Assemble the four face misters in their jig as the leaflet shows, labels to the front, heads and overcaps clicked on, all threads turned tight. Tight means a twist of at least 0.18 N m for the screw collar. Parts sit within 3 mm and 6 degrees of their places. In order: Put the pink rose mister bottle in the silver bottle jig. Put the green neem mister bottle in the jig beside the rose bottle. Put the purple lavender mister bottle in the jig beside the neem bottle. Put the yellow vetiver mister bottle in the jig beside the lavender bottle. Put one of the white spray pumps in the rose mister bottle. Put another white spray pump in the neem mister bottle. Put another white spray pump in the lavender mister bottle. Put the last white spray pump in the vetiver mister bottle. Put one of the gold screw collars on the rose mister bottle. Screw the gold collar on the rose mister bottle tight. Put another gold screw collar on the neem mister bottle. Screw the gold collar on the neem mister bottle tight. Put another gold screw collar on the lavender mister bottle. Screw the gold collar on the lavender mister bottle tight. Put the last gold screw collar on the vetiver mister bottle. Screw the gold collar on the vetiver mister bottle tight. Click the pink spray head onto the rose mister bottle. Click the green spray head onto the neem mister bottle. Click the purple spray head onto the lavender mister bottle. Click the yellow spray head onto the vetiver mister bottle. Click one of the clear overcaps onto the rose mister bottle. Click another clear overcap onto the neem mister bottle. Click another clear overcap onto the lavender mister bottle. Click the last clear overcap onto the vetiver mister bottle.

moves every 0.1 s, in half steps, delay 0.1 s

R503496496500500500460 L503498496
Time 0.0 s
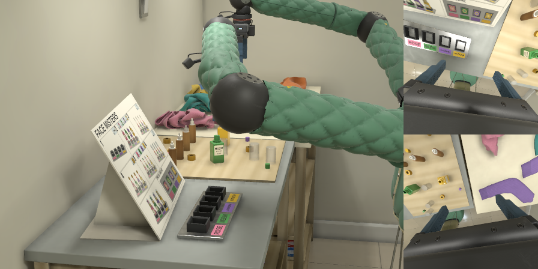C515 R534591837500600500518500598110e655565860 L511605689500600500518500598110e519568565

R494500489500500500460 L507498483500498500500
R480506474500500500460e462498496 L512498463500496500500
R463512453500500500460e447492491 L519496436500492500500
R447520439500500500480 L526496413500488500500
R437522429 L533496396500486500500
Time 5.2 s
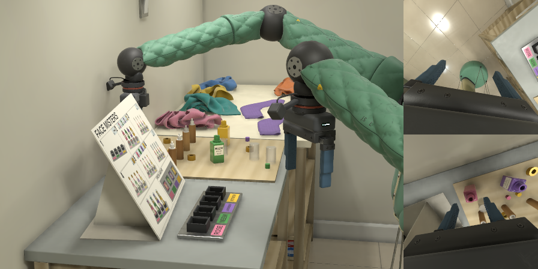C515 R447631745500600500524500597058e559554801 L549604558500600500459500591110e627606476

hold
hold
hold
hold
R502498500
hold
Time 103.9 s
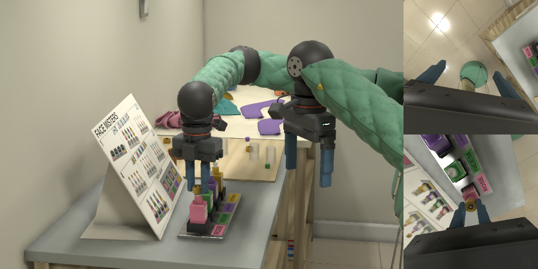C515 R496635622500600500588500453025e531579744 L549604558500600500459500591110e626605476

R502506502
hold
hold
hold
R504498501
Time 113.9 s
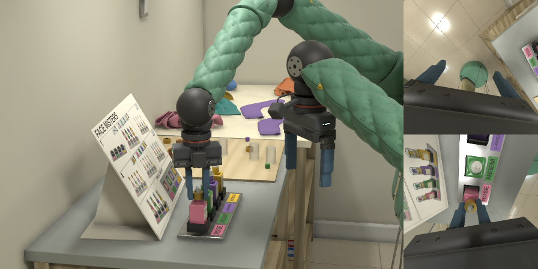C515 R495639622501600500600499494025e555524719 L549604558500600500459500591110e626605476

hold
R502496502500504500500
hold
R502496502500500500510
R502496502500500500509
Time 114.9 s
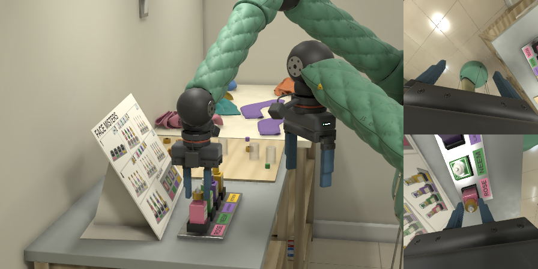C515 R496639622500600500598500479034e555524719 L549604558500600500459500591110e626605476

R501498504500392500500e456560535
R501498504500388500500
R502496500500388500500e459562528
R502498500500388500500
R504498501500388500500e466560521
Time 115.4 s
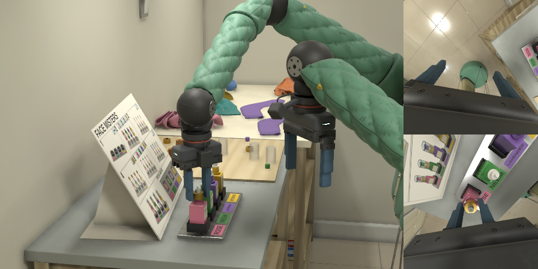C515 R495639622500600500573500569034e546537730 L549604558500600500459500591110e626605476

R504498503500388500500
R502496500500386500500e471558516
R502498502500386500500
R502498500500388500500e474554510
R504498503500388500500
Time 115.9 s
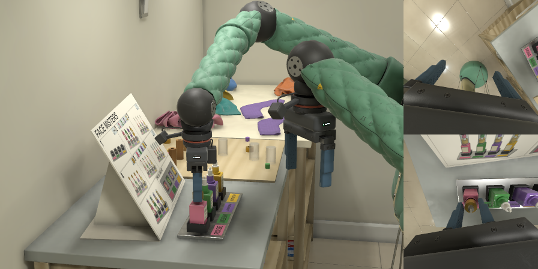C515 R496639622500600500479500598034e539550737 L549604558500600500459500591110e626605476

R502496500500390500500e479552505
R504498503500388500500e481550503
R502496500500386500500
R502496500500388500500e482550499
R502498502500388500500e484546497
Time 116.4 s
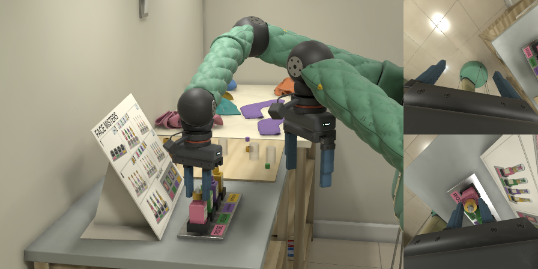C515 R496638622500600500406500534034e535561741 L549604558500600500459500591110e626606476

R504498503500386500500
R504498503500388500500e487542496
R504498501500388500500
R502496500500386500500e489536492
R502498502500388500500
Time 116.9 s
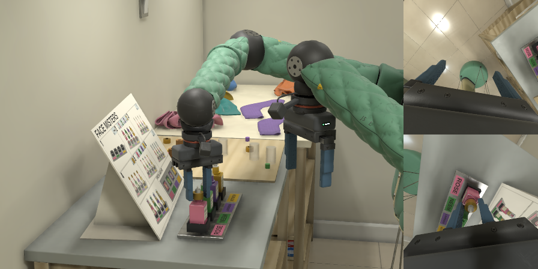C515 R496639622500600500422500438034e533570743 L549604558500600500459500591110e626605476

R502496502500388500500e491534492
R502498502500396500500
R502496500500434500500
R502496500500472500500
hold
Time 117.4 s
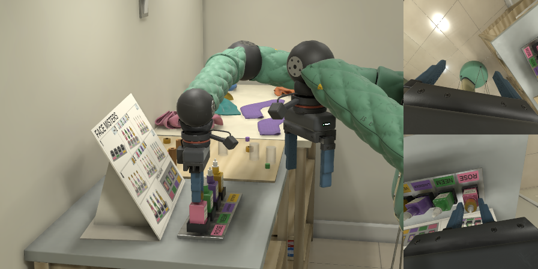C515 R495638622501600500490500400034e531575744 L549604558500600500459500591110e626606476

R504498503500500502466
hold
hold
hold
R502498500500508500500
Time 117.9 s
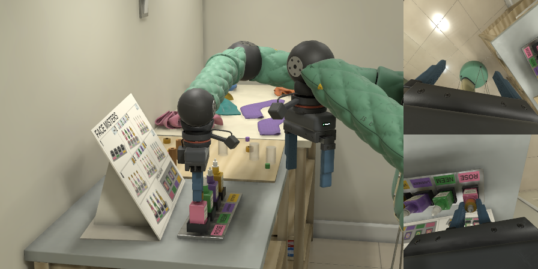C515 R496639622500600500491500400025e531575744 L549604558500600500459500591110e626606476

R502498500500546500500e500492486
R502498502500588500500
R502498502500608500500e504478487
R502498502500614500500
R502498502500614500500e507474485
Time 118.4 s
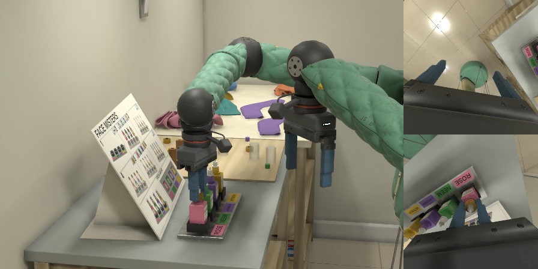C515 R496639622500600500435500424025e533570743 L549604558500600500459500591110e626605476

R502498502500612500500
R502498502500614500500e507474483
R502498502500614500500
R502498502500614502500e507470479
R502498502500616502500
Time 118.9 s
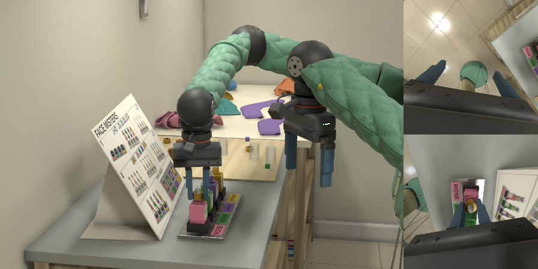C515 R496639622500600500401500516025e535561741 L549604558500600500459500591110e626605476

R502498502500614500500e510466473
R502498502500612500500
R502498500502614500500e513464470
R502496502502614500500
R502496502500614500500e516462466
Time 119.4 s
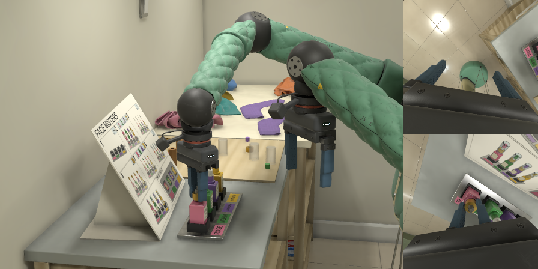C515 R496639622500600500463500593025e539550737 L549604558500600500459500591110e626605476

R502498502500612502500
R502496502502612502500e518462462
R502496502502612500500e519462459
R502496502500614500500e524458455
R502496502500614502500
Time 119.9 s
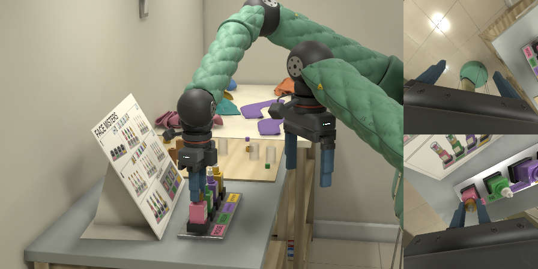C515 R496639622501600500559500580025e545537730 L549604558500600500459500591110e626606476

R504496503502614502500e524462451
R504496503500614500500e527460446
R502496502500612500500
R502496502500604500500e527470444
R502496502500570500500
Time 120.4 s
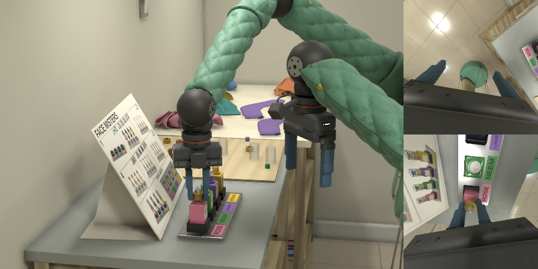C515 R496639622501600500600499491025e554525719 L549604558500600500459500591110e626605476

hold
R502496502500504500500
hold
R502496502500500502510
R504496503502500502509
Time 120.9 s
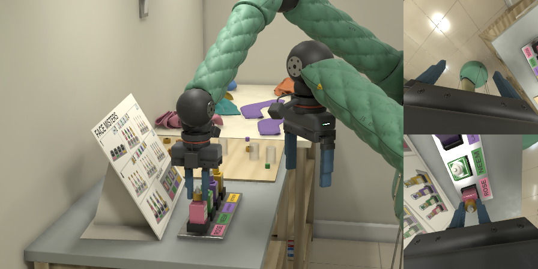C515 R495639622501600500596499471025e555523718 L549604558500600500459500591110e626605476

hold
R502498500500500500500
R502498500500492500500
R502498502500454500500
R502496502500414500500e461550530
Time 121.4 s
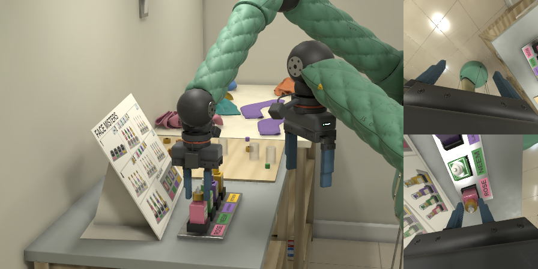C515 R496639622500600501597500476034e554525719 L549604558500600500459500591110e626605476

R502498502498392500500e456560535
R504498501500388500500
R502498502500388500500e459564530
R502496500500386500500
R502496500500386500500e466562523
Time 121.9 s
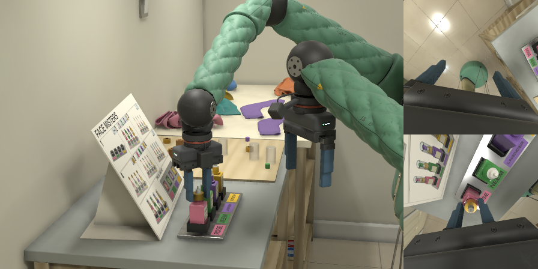C515 R495639623500600500574500567034e545538731 L549604558500600500459500591110e626605476

R504498503500386500500e469560517
R502498502500388500500
R502498502500386500500e471560514
R504498501500388500500e475554506
R504496501500386500500e477554506
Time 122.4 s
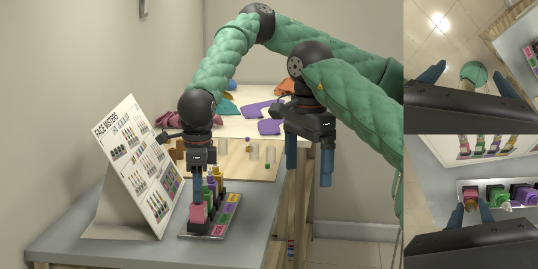C515 R495639622500600500481500598034e539550737 L549604558500600500459500591110e626606476

R502498502500388500500e477556504
R502498502500386500500e479554503
R502496500500386500500e482548499
R504498501500388500500
R502498502500386500500e484548497
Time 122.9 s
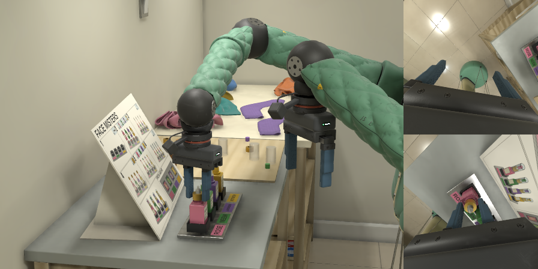C515 R495639622500600500407500536034e535561741 L549604558500600500459500591110e626605476

R502498502500386500500
R502496500500388500500e488540496
R504498503500386500500
R502496500500386500500e490536496
R504498503500394500500
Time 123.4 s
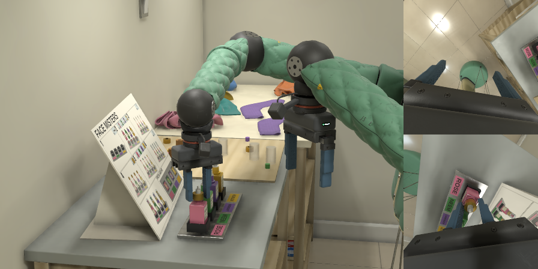C515 R496639622500600500421500439034e532571743 L549604558500600500459500591110e626606476

R502496500500430502500
R504498503500474500500
hold
R502496500500500500466
hold
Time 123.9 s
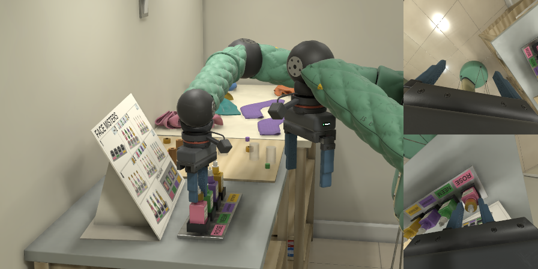C515 R496639622500600500452500412034e532573744 L549604558500600500459500591110e626606476

hold
hold
R502496502500508500500
R502498502500546500500e502490488
R502498502500588502500
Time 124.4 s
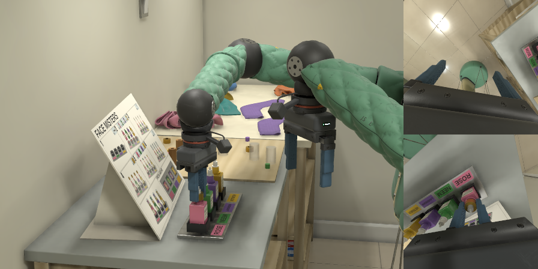C515 R496639622501600500448500415025e532572743 L549604558500600500459500591110e626606476

R504498503500610502500e505476485
R502498502500614500500
R502498500500614500500e506474479
R502496500500614500500
R502498502500614502500e508468477
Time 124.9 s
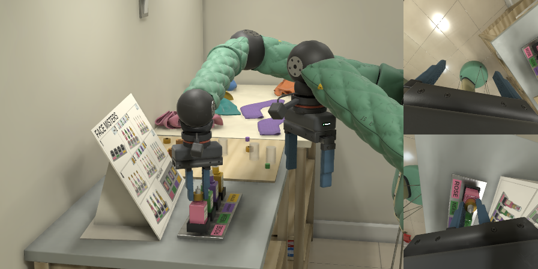C515 R496639622500600500400500496025e534564742 L549604558500600500459500591110e626605476

R502498502500612500500
R502496502500614500500e510468475
R502496502500614500500
R502496502502612500500e513464472
R502496502502614500500
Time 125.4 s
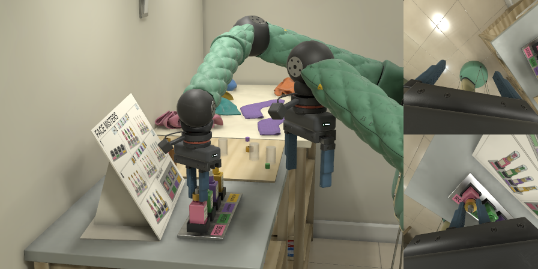C515 R496639622500600500444501583025e538553739 L549605558500600500459500591110e626606476

R502498502502614502500e516460466
R502496502500612502500
R502496502500614502500e518462464
R502496502500614500500e519462460
R502496502502614500500
